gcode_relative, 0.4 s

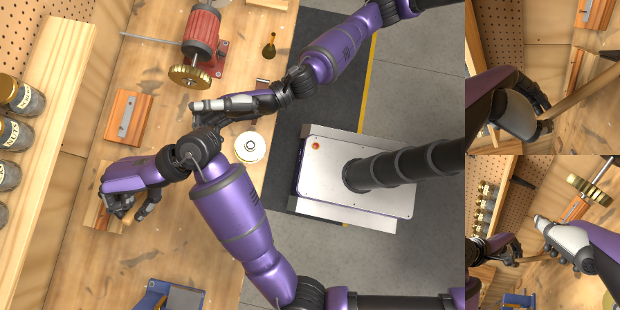R 766 150 213, 21 97 7, 93 -18 -31, 0, tips 113 167 139, 41 141 184, 8 147 194, -23 137 185, -55 120 159. L 965 386 225, 11 76 -64, -99 13 -1, 22, tips 27 -57 217, 41 -105 220, 11 -105 219, -17 -75 98, -39 -73 89. Camera 688 295 1077, 3 -15 -99, -98 -21 0

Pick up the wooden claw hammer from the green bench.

T2 G91 G1 X-7.5 Y-54.7 Z30.3 A12.5 B-1.7 C-7.7 S7.2
